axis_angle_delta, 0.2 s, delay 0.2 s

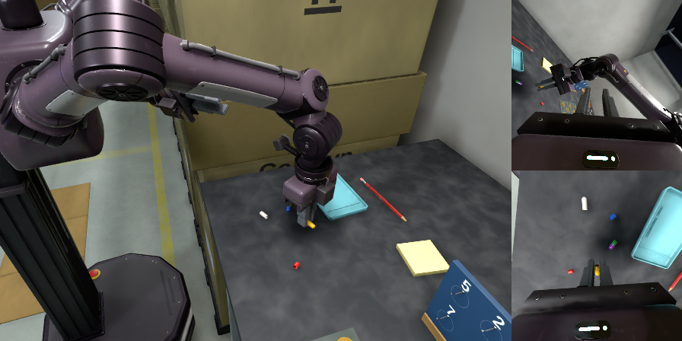R 502 -413 64, 1 6 -100, 92 38 3, 9. L 370 -277 289, 62 -79 4, -36 -24 90, 21. Camera 216 -852 575, 30 74 -60, 93 -37 -1

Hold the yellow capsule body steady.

right position: -1.7 2.8 6.2; rotation: 0.35 0.00 -0.94 17.8; gripper: 0.6
left position: 0.0 0.0 0.0
